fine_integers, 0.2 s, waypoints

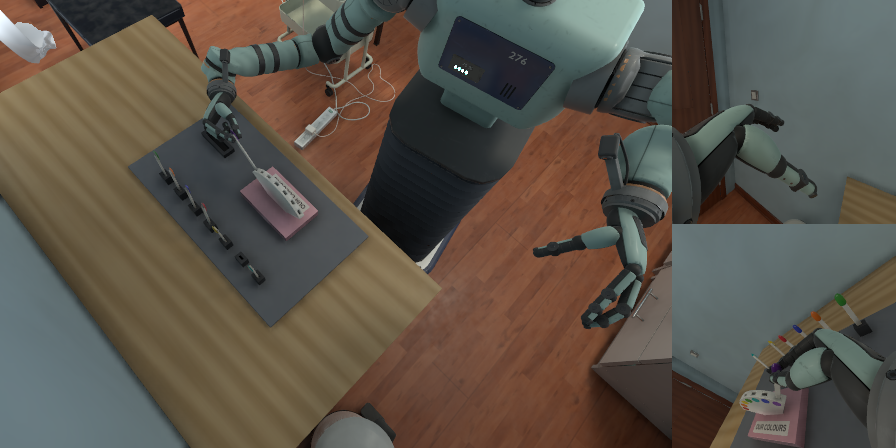R 421 -382 133, 23 97 0, 97 -23 -13, 0, tips 12 31 105, 15 45 106, 4 34 57. L 467 227 394, 72 -43 -54, -66 -67 -35, 81, tips 13 10 103, 18 -89 104, 3 -89 105. Base. Camera 736 29 829, -36 -16 -92, -55 83 8
42101,-38216,13285,-14238,-9819,-12785,0,1245,3137,10501,1473,4539,10598,440,3405,5710,46652,22676,39356,24080,-12574,14747,8060,1269,1025,10334,1784,-8897,10429,343,-8945,10526,0,0,0

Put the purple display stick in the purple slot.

42378,-37355,12533,-14240,-9824,-12783,0,1356,3930,10275,1552,3665,10310,441,3402,5718,46665,22682,39357,24078,-12569,14749,8060,1268,1025,10334,1784,-8896,10429,343,-8945,10527,-1,-6,1
